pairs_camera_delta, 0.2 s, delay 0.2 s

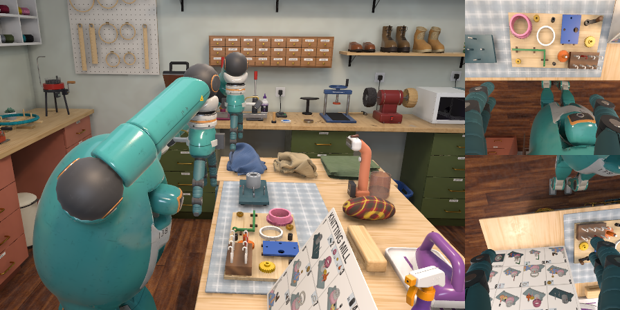R -62 81 803, -1 95 31, 10 -30 95, 126, tips 0 -75 146, 12 74 147, -12 74 147. L 8 -47 1188, -1 95 30, -9 30 -95, 126, tips 0 75 145, 12 -74 147, -12 -74 147. Base. Camera 1540, 1 -95 -30

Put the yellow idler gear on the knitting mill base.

R: position x=+0 y=+0 z=+1 | L: position x=+6 y=+19 z=-9 rotation rx=+0.0 ry=+2.3 rz=+0.7 grip=-18 thumb thumb_x=+0 thumb_y=-13 thumb_z=+0 index index_x=+0 index_y=+13 index_z=+0 middle middle_x=+0 middle_y=+13 middle_z=+0 | base forward=+0 left=+0 turn_left=+0.0
